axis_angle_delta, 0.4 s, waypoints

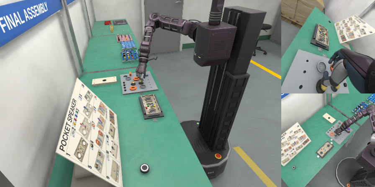R 449 -82 49, 0 0 -100, 44 90 0, 15, tips 14 20 90, 14 59 91, 5 37 62, -8 33 55, -18 33 50. Base. Camera 590 924 624, -10 -82 -56, -99 15 -5

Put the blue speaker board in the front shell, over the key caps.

position: -0.6 -11.2 -0.5; rotation: 0.02 0.00 1.00 28.5; gripper: 1.6; thumb: 0.0 0.0 0.1; index: 0.0 0.1 0.0; middle: 0.0 0.0 -0.1; ring: 0.0 0.0 0.0; little: 0.0 0.0 0.0
